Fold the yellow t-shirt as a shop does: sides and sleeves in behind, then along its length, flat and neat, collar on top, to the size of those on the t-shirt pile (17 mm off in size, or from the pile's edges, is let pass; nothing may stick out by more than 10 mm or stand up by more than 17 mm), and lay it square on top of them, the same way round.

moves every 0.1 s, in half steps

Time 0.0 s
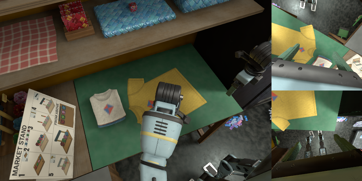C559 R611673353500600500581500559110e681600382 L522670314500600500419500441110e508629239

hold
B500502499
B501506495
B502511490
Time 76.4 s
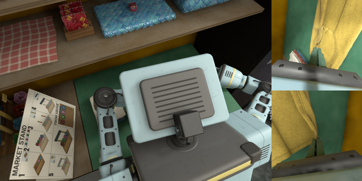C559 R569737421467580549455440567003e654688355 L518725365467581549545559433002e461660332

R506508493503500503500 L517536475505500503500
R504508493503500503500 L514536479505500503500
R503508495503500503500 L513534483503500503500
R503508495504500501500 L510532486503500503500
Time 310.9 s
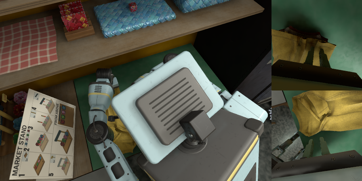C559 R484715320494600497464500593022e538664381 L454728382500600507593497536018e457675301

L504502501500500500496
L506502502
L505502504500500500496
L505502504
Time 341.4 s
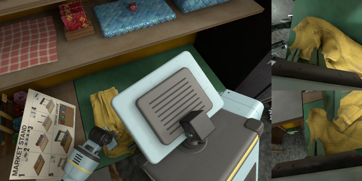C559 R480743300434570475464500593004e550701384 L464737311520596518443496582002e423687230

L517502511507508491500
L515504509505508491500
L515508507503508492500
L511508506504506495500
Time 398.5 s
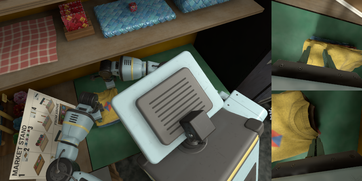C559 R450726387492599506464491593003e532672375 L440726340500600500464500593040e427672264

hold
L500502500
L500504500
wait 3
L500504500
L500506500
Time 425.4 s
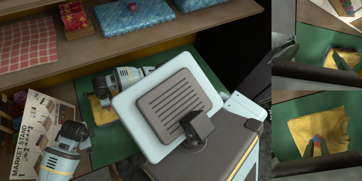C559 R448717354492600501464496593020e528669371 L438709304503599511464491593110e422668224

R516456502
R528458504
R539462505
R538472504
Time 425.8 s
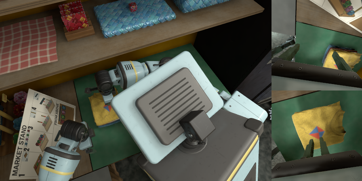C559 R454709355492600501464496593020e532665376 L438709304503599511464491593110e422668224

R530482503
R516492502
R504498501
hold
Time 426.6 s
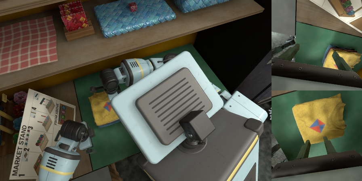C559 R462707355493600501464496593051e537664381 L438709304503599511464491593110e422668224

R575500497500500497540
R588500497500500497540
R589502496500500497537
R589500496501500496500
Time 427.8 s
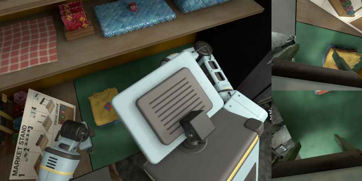C559 R519707351499600501464499593110e575665402 L438709304503599511464491593110e422667223

R536500495
R517500498
R504500498498500499500
hold
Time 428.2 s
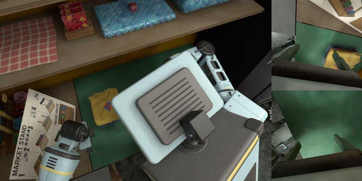C559 R522707350500600500464500593110e579665402 L438709304503599511464491593110e422667223

R500500500
hold
hold
hold
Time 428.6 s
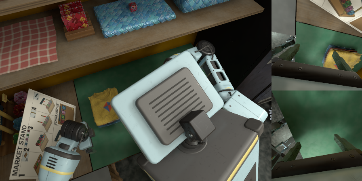C559 R522707350500600500464500593110e579665402 L438709304503599511464491593110e422667223

hold
hold
hold
hold
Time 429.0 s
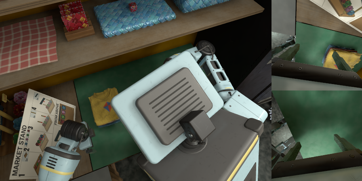C559 R522707350500600500464500593110e579665402 L438709304503599511464491593110e422667223

done
